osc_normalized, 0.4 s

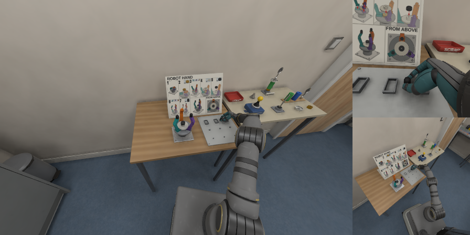R 660 -67 15, 4 65 -76, 100 -6 0, 5, tips 13 25 104, 13 49 105, 6 37 60. Base. Head 9 46. Camera 20 171 640, 69 11 -72, 15 -99 0

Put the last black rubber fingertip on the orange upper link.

[-0.026, 0.067, 0.159, 0.000, 0.001, 0.027, 1.00, 0.001, 0.008, -0.001, 0.002, -0.007, -0.003, 0.000, 0.001, -0.023, 0.000, 0.000, 0.000, 0.000, 0.000]
